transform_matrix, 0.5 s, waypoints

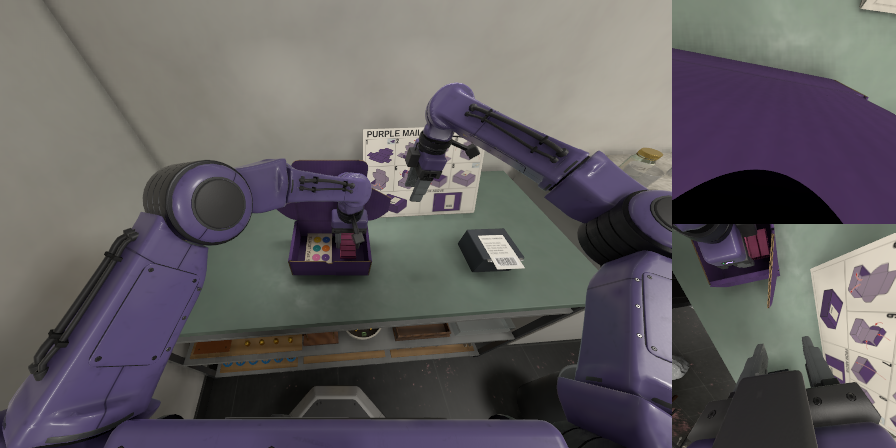R 596 -209 1065, 0 7 -100, 100 0 0, 51. L 539 -36 902, -1 0 -100, -1 -100 0, 47. Base. Head 0 49. Camera 129 -1 1457, 66 0 -75, 0 -100 0
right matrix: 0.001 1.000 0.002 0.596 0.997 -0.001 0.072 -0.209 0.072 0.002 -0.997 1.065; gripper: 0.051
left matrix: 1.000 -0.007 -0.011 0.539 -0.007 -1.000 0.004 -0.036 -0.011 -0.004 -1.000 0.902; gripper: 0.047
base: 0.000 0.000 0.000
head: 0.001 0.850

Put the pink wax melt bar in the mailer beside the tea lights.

right matrix: 0.001 1.000 0.002 0.596 0.997 -0.001 0.071 -0.208 0.071 0.002 -0.997 1.066
left matrix: 1.000 0.007 0.003 0.540 0.007 -1.000 -0.003 -0.035 0.003 0.003 -1.000 0.868; gripper: 0.058
